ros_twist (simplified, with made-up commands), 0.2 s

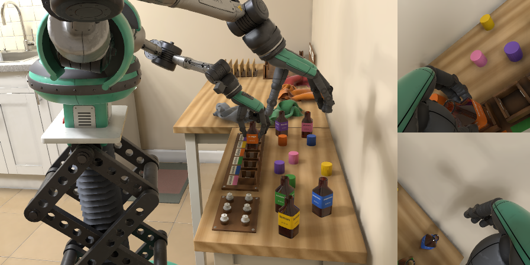R 467 -278 266, 0 0 -100, 100 0 0, 96, tips 15 -12 123, 21 106 124, 4 106 125, -13 107 122, -28 104 102. L 451 78 76, -1 0 -100, -96 29 1, 30, tips 15 -25 124, 24 -69 125, 6 -70 125, -10 -43 56, -22 -42 51. Camera 199 -1050 524, 7 93 -35, 99 -10 -7

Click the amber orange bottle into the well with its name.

right_twist: {linear: {x: 0.000, y: 0.000, z: 0.000}, angular: {x: 0.00, y: 0.00, z: 0.00}}
right_gripper: {position: 0.096}
right_thumb: {thumb_x: 0.000, thumb_y: 0.000, thumb_z: 0.000}
right_index: {index_x: 0.000, index_y: 0.000, index_z: 0.000}
right_middle: {middle_x: 0.000, middle_y: 0.000, middle_z: 0.000}
right_ring: {ring_x: 0.000, ring_y: 0.000, ring_z: 0.000}
right_little: {little_x: 0.000, little_y: 0.000, little_z: 0.000}
left_twist: {linear: {x: 0.000, y: 0.000, z: -0.060}, angular: {x: 0.00, y: 0.00, z: 0.00}}
left_gripper: {position: 0.015}
left_thumb: {thumb_x: 0.000, thumb_y: 0.000, thumb_z: 0.000}
left_index: {index_x: 0.000, index_y: 0.000, index_z: 0.000}
left_middle: {middle_x: 0.000, middle_y: 0.000, middle_z: 0.000}
left_ring: {ring_x: 0.000, ring_y: 0.000, ring_z: 0.000}
left_little: {little_x: 0.000, little_y: 0.000, little_z: 0.000}
